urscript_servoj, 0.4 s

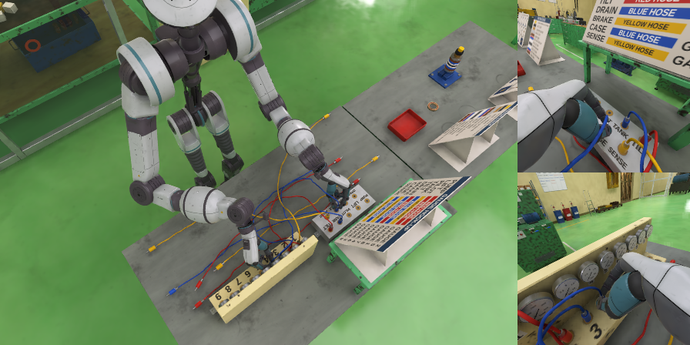R joints 26 25 -28 107 -5 -77 103, 719 -182 87, 49 37 -79, 54 -84 -6, 0, tips 25 46 152, 26 70 153, 9 55 82. L joints 20 13 -14 108 -11 -77 87, 707 202 88, 47 -34 -81, -52 -85 5, 0, tips 24 -46 153, 27 -69 154, 9 -53 87. Torso joints 562. Base. Camera 1021 -468 1580, -38 30 -88, 62 78 0
servoj([0.4451, 0.4302, -0.4821, 1.8622, -0.0799, -1.3365, 1.7978]) # right
rq_move(255) # right
set_thumb([0.025, 0.046, 0.152]) # right
set_index([0.026, 0.070, 0.153]) # right
set_middle([0.009, 0.055, 0.082]) # right
servoj([0.3417, 0.2300, -0.2448, 1.8913, -0.1887, -1.3461, 1.5271]) # left
rq_move(255) # left
set_thumb([0.024, -0.046, 0.153]) # left
set_index([0.027, -0.069, 0.154]) # left
set_middle([0.009, -0.053, 0.087]) # left
set_torso([0.562])
set_base([0.000, 0.000, 0.0000])

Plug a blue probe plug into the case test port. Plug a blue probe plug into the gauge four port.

servoj([0.4339, 0.4614, -0.4666, 1.9277, -0.0525, -1.3822, 1.7887]) # right
rq_move(221) # right
set_thumb([0.022, 0.034, 0.153]) # right
set_index([0.023, 0.083, 0.155]) # right
set_middle([0.009, 0.053, 0.092]) # right
servoj([0.3294, 0.2455, -0.2258, 1.9540, -0.1670, -1.3947, 1.5057]) # left
rq_move(219) # left
set_thumb([0.021, -0.033, 0.153]) # left
set_index([0.023, -0.083, 0.154]) # left
set_middle([0.009, -0.054, 0.093]) # left
set_torso([0.561])
set_base([0.000, 0.000, 0.0001])
